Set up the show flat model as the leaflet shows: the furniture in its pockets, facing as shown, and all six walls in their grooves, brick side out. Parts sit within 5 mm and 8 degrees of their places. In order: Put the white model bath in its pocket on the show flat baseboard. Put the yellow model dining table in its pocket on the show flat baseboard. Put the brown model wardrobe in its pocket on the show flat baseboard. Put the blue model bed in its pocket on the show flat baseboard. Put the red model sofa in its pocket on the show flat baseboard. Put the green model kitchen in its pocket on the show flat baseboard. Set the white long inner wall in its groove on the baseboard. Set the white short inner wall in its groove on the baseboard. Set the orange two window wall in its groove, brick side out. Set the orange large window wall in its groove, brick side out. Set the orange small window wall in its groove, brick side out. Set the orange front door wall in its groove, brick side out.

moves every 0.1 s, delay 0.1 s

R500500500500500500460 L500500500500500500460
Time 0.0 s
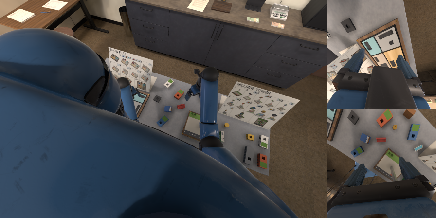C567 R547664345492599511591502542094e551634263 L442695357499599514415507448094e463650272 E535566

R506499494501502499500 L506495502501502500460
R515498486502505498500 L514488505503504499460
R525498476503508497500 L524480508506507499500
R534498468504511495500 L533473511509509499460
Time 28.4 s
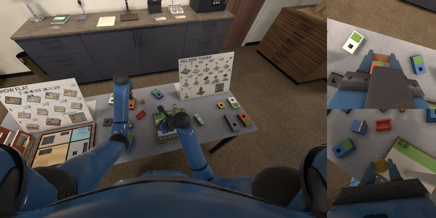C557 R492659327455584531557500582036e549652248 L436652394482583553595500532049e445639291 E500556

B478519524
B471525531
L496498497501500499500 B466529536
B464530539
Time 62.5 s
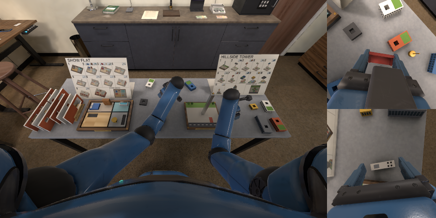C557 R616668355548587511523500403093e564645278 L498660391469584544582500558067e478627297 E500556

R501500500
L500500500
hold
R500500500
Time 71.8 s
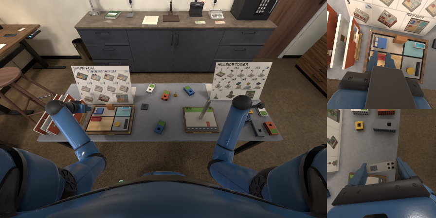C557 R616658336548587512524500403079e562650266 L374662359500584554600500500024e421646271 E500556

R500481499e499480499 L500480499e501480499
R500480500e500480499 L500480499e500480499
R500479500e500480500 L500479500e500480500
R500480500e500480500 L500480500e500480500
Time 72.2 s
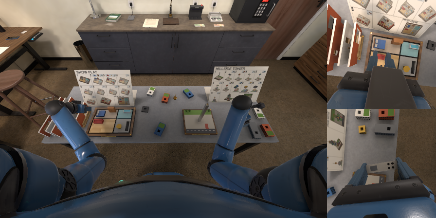C557 R616658336547587512524500403079e562650266 L374662359500584554600500500024e421646271 E500556

R500480500e500480499 L500481500e500480500
R500479500e500480499 L500480500e500480500
R500479500e500480499 L500480500e500480500
R500479499e500480500 L500479500e500480500
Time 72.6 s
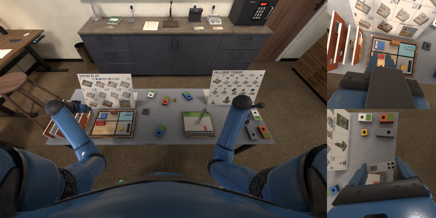C557 R616658336547587512524500403079e562649266 L374662359500584554600500500024e421645271 E500556

R500481499e500480499 L500480500e500480499
R500481500e500480499 L500480500e500480499
R500479500e500480500 L500480499e500480499
R500479500e500480500 L500480499e500480500
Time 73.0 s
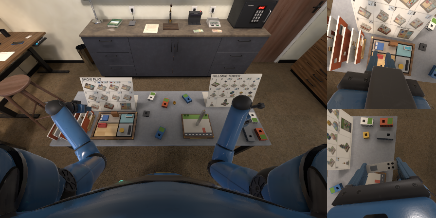C557 R616658336547587512524500403079e562650266 L374662359500584554600500500024e421646271 E500556

R500483500e499481498 L500483500e501481499
R500488500e498482496 L500488500e502482498
R500493500e499489497 L500493500e501489498
hold
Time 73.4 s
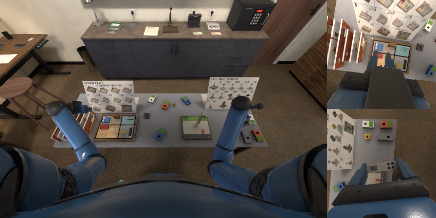C557 R616660336548587512524500403079e562650265 L374664359500584554600500500024e422646271 E500556

hold
hold
hold
hold
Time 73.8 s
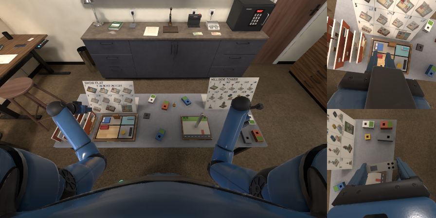C557 R616660336547587512524500403079e562649265 L374664359500584554600500500024e422645270 E500556

B500501500
B500504500
B501509500
B502515500
B502520500
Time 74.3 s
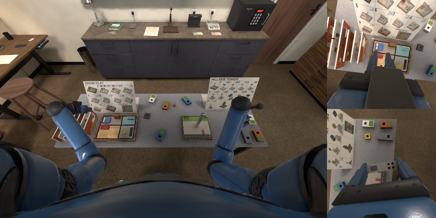C557 R616660336547587512524500403079e561649265 L374664359500584554600500500024e421645271 E500556

B502525500
B503530501
B504535501
B504539500
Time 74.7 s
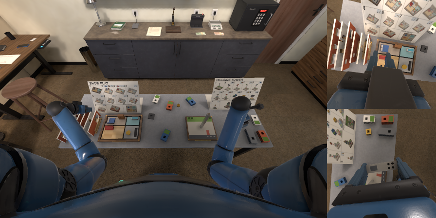C557 R616660336547587512524500403079e560649265 L374664359500584554600500500024e419645271 E500556

B504543500
B504546500
B505550501
B505554501
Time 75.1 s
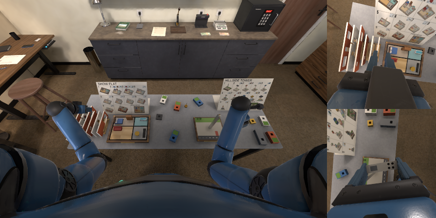C557 R616660336547587512524500403079e562649265 L374664359500584554600500500024e421645270 E500556

B506557501
B506558500
B506560500
B506563501
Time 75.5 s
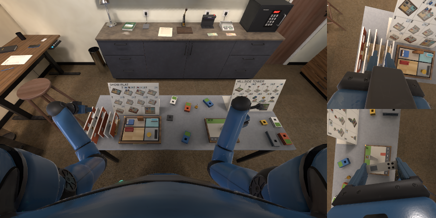C557 R616660336547587512524500403079e562649265 L374664359500584554600500500024e422645271 E500556

B506564501
B506564500
B507565500
B507565501
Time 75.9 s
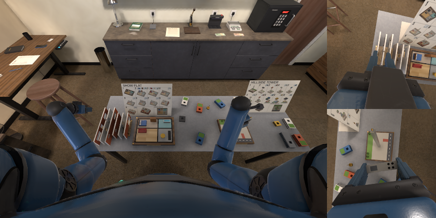C557 R616660336547587512524500403079e562649265 L374664359500584554600500500024e422645271 E500556

B506564501
B506563501
B506562501
B506561500
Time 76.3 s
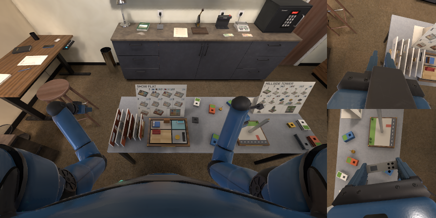C557 R616660336548587512524500403079e559649265 L374664359500584554600500500024e419645271 E500556

B506559500
B506555501
B505552501
B505549500
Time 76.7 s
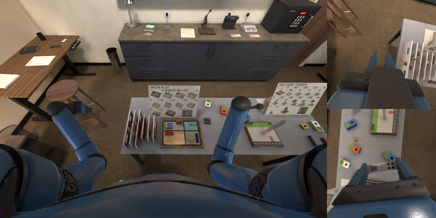C557 R616660336548587512524500403079e560649265 L375664359500584554600500500024e420645271 E500556

B504546500
B504542501
B504538501
B503533500
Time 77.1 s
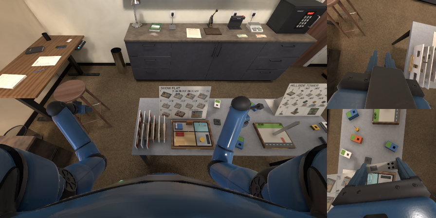C557 R616660336548587512524500403079e562649265 L374664359500584554600500500024e422645270 E500556

B503529500
B503524500
B502519500
B501513500
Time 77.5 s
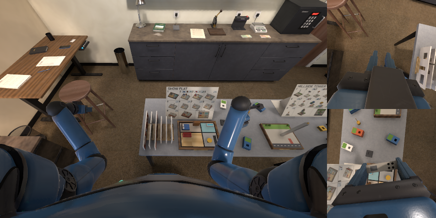C557 R616660336548587512524500403079e563649265 L375664359500584554600500500024e422645271 E500556

B501508500
hold
hold
hold
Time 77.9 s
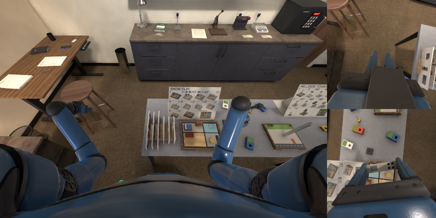C557 R616660336548587512524500403079e563649265 L375664359500584554600500500024e422645271 E500556

hold
hold
hold
R498510498500501500500
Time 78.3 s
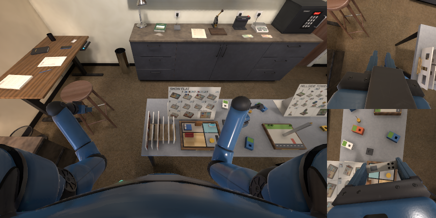C557 R616660336547587512524500403079e562649265 L374664359500584554600500500024e421645271 E500556

R497523497500503500500
R496535496500505500500
R495543495500506500500
R494548494500506500500
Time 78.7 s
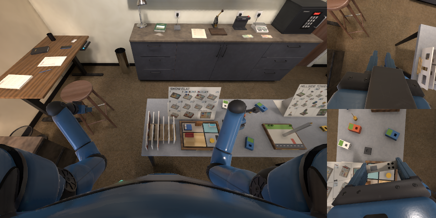C557 R615669335548587510519500402079e560651261 L374664359500584554600500500024e422645271 E500556

R494548494501506500500
R494548495501506500500
R494548495500506500500
R494547495500506500500
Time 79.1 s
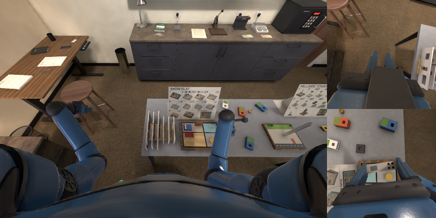C557 R612691332549587505510500400079e557652255 L374664359500584554600500500024e422645271 E500556

R494546495500506500500
R495544495500505500500
R496540496501503500500
R497531498501502500500
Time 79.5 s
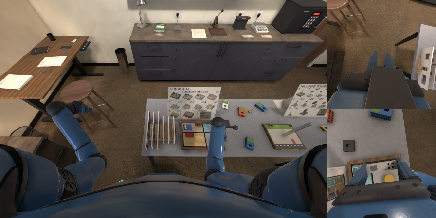C557 R610712330549587500501500400079e557652254 L374664359500584554600500500024e422645271 E500556

R499521499
R500512500
R500505500
R500501500
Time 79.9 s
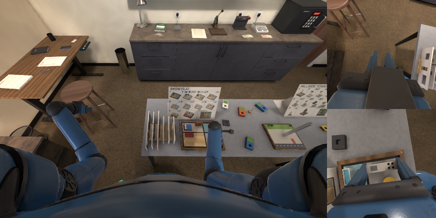C557 R609722330549587500499501400079e557652256 L374664359500584554600500500024e422645271 E500556

hold
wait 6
R501500499
R502501498
R502503499
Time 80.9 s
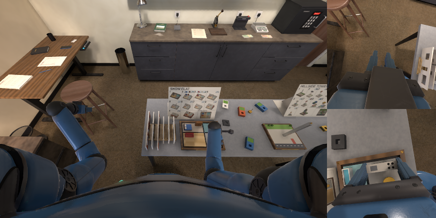C557 R610723330549587500499501400079e557652256 L374664359500584554600500500024e422645271 E500556

R501504500
R500504500
R499504500
R500505500
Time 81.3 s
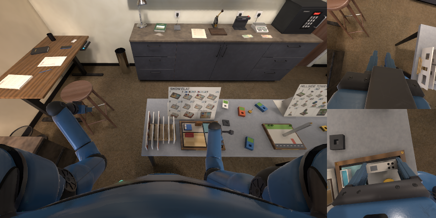C557 R610724329549587500499501400079e557652256 L374664359500584554600500500024e422645271 E500556

R500506500
R500507499
R500507499
R500504500
